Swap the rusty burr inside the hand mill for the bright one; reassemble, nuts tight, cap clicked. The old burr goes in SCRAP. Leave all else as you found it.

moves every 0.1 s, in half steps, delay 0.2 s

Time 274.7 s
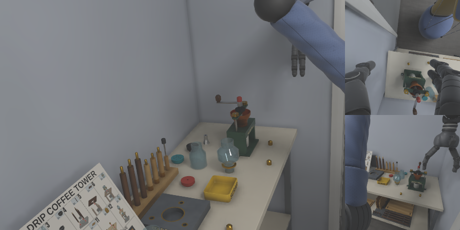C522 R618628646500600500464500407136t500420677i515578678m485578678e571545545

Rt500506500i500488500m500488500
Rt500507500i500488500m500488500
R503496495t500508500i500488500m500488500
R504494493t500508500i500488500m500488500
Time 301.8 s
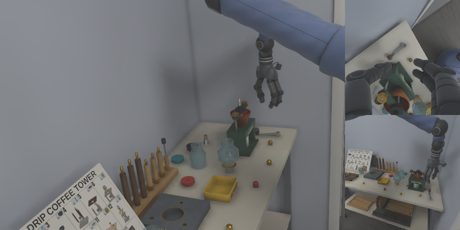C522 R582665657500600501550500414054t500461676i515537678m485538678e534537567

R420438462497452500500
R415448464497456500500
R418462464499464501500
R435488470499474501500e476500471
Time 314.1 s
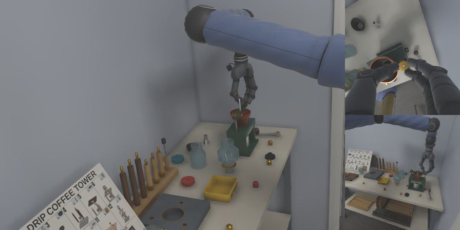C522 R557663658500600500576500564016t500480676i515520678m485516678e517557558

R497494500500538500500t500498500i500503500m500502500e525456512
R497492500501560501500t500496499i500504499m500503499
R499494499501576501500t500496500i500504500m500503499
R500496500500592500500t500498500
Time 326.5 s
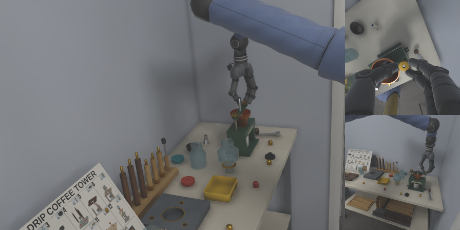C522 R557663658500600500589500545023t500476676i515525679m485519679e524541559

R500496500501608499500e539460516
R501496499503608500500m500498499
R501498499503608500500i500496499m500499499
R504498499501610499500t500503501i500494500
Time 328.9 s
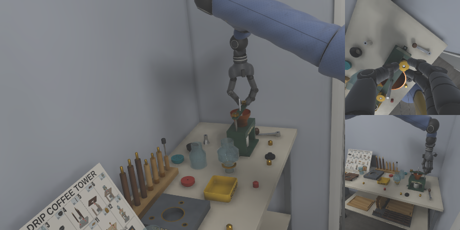C522 R557663658500600500599500516016t500480676i515521678m485517677e527536560

R500494500499422501500t500504499i500495499m500497499
Rt500501500i500501500m500501500
R500492500501512501500t500499500i500502500m500502500e514494512
R499492501500552500500t500498500i500503500m500503500e523476514
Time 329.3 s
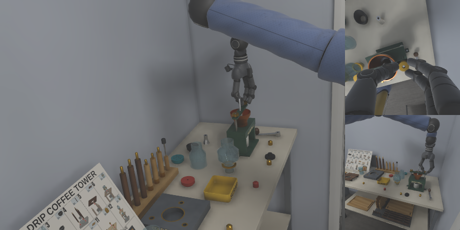C522 R557663658500600500570500571017t500480677i515521678m485517677e522545559

R499492501500580500500t500496500i500504500m500504500e529466514
R500494500501598501500i500504500e532462514
R501496499503604500500t500497499i500502499m500501499
R501496499501606499500
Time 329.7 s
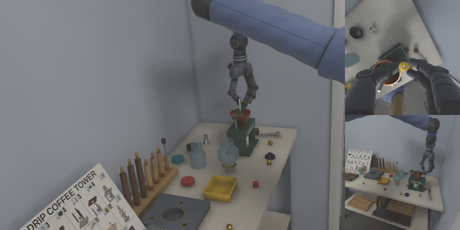C522 R557663658500600499593500536024t500477677i515524679m485523678e525540559

R500496500501606499500t500499500m500501500e542458516
R503496500501608499500
R504498499503608500500t500504501i500496501m500497501
R504500499503610500500
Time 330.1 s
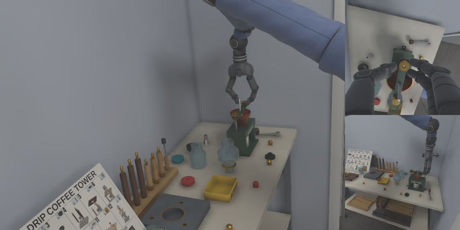C522 R556662659500600500592500460027t500474676i515525678m485523677e531530560

R503498497501610499500t500505500i500496500m500496500
R503498497501606499500i500494500m500495500e551466521
R503498497501584499500t500500499i500494499m500495500
R502496496500542500500i500499500m500495500
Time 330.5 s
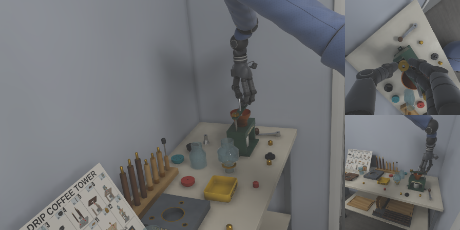C522 R557663659500600500534500406020t500478677i515522678m485520678e540520562

R502496496500498500500t500502499i500498499m500499500
R500496497500456500500t500507498i500497499m500499499
R500496497500424500500t500511497i500493498m500497498
R500496497500402500500
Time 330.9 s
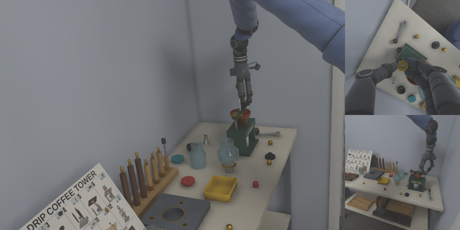C522 R557663659500600500513500401019t500477677i515520678m485516678e545516563

R500496497499394501500i500492497m500496498
R502494496499392501500t500509497i500491497m500495498e467554506
R503494497499394501500t500509497i500490497m500494498
R503494497499396501500
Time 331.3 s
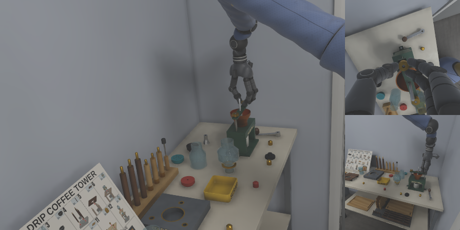C522 R557663659500600500575500434016t500480676i515521678m485516677e536525561

R501494499499396501500
R501494499499394501500e478552509
R501494499499394501500
R501494499500396503500
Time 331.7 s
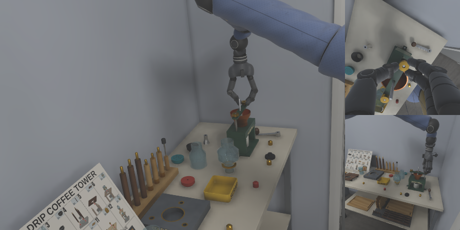C522 R557663658500600500600500506016t500480676i515521679m485517678e528535560

R501494499500406503500t500506497i500492497m500495498
R500494500500444500500t500502499i500498499m500498499
R499492501500488500500t500499500i500501500m500501500e509506513
R497492500501534501500t500498500i500503500m500503500e521482514
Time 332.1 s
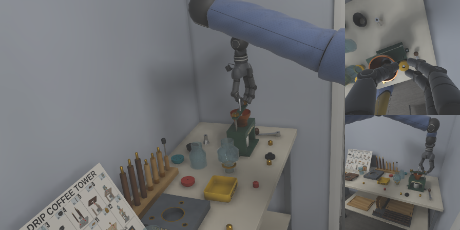C522 R557663658500600500572500569016t500480676i515520678m485517678e522545559

R499492501501568501500t500497500i500504500m500503500e526470514
R500492500501590501500t500496500i500505500m500503500e529466514
R500494500500602500500m500504499e533462516
R501496499501606499500t500497500i500501500m500504499
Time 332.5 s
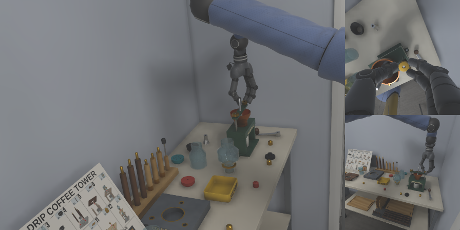C522 R557662658500600500589500545023t500477677i515524679m485522678e524542559

R501496499501604499500m500503500
R501498499503604500500m500501500e542460516
R501498499503604500500t500502500i500497499
R504498499501606499500t500505500i500494499m500496500
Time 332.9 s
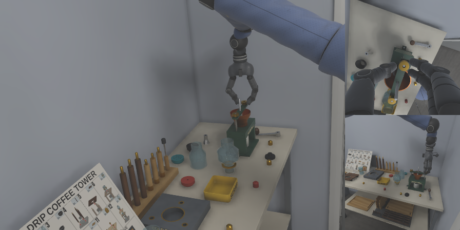C522 R557662659500600500595500470030t500474677i515526679m485525678e529532560

R504498499501608499500
R504498499501608499500t500505500i500495500m500496500
R502498496500602500500t500501500i500501500m500496500e553468522
R502498496500570500500m500496500
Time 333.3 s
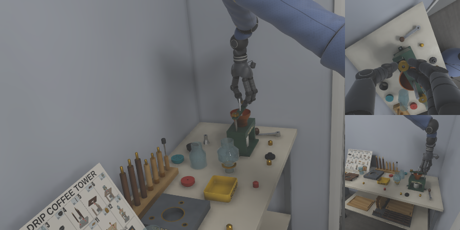C522 R557663659500600500545500411022t500477677i515521678m485522678e538522562

R503496497501526499500t500499500m500496500
R500496497501478499500m500496500
R500496497500440500500m500496500
R500496497500414500500m500496500
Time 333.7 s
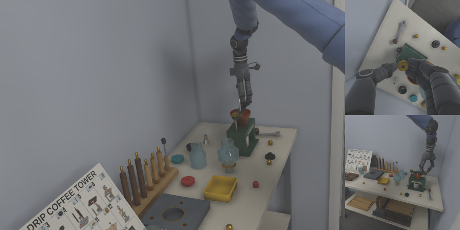C522 R557663659500600500508500400021t500477677i515522678m485518678e545516563

R501496499499398501500t500502499m500501500e466550504
R503496497499394501500t500505498i500497499m500498499
R504496499499394501500t500509497i500493498m500496498
R503496497499394501500t500510497i500492498m500493498
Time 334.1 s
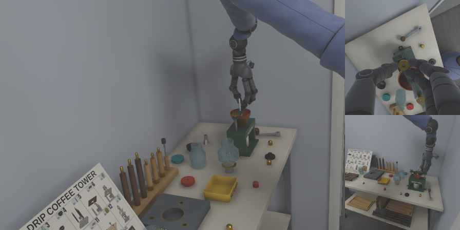C522 R557663659500600500567500426020t500478677i515523678m485516678e537523561

R501496499499394501500m500493497e471556507
R503494500499394501500
R503494500500394503500e480550508
R503494500501394501500t500507497m500492497
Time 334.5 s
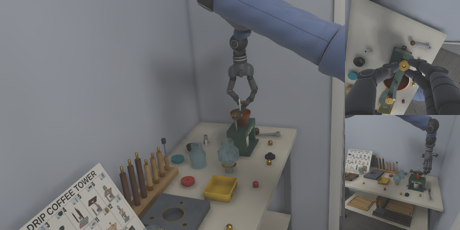C522 R557663658500600500600500494016t500481676i515522678m485516678e529533560

R503494500500396500500
R500494500500416500500
R499494501499456501500
R499494501
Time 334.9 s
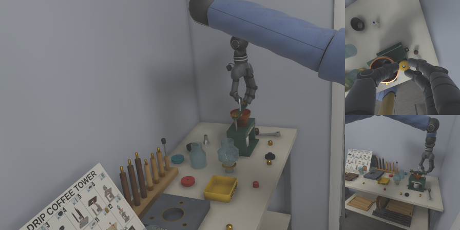C522 R557663657501600500577500564016t500480676i515521678m485516678e522544559

hold
hold
R497494500501502501500t500504499i500497499m500496499e515488511
R497494500501510501500t500501500i500499500m500499500e521476511
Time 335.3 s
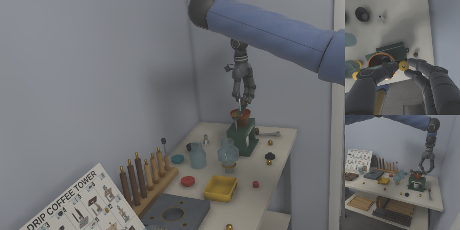C522 R557663657500600499569500572016t500480676i515521678m485515678e521546559

R499492501501538501500t500498500i500501500m500501500
R499492501500568500500t500497500i500503500m500502500
R497494500501590499500t500496500i500504500m500503500e531462513
R499494501503600500500i500504500m500502499
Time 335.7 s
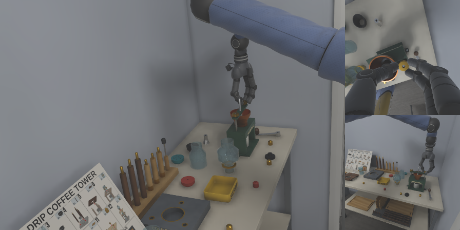C522 R557663658500600500581500558019t500478676i515522678m485518678e524542559

R500494500503604500500i500501500
R501496499501606499500i500499500
R501498499501608499500m500500499
R501498499503610500500t500502500i500498500e549458518
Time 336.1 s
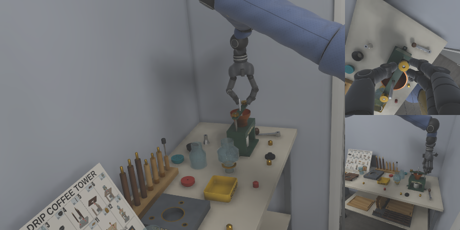C522 R557662658500600500599500489026t500475676i515525678m485521678e530532560

R503498497503610500500t500505500i500495500m500501500
R506498497500610500500
R503498497501606499500t500505500i500495500m500502501
R503498497501600499500t500502500i500499500m500500501
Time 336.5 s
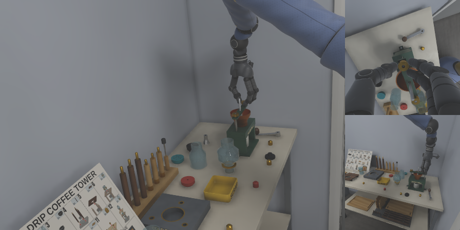C522 R557663659500600500560500420022t500477677i515522678m485521677e539522561

R502498496501566499500t500505498i500498499m500497499
R503498497500522500500t500508497i500495498m500494498
R502496496500474500500t500510496i500494498m500493498e492518510
R502496496500436500500t500511496i500493498
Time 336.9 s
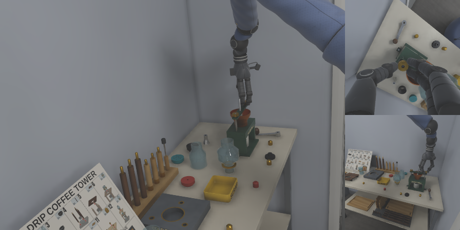C522 R557663659500600500506500400020t500478677i515520678m485521678e547515563

R502496496500410500500
R502496496500396500500
R502494496499390501500i500492497e460556504
R502494496499388501500m500497499
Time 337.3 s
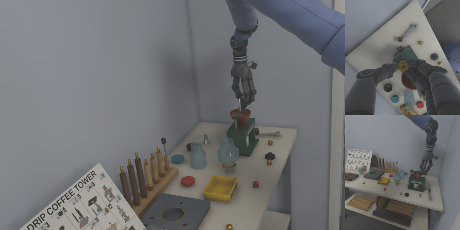C522 R557663659500600500552500414017t500479676i515520678m485517677e542519562

R503494497499390501500e467556506
R502494496499392501500
R503494497499394501500
R503494497500396500500e477552507
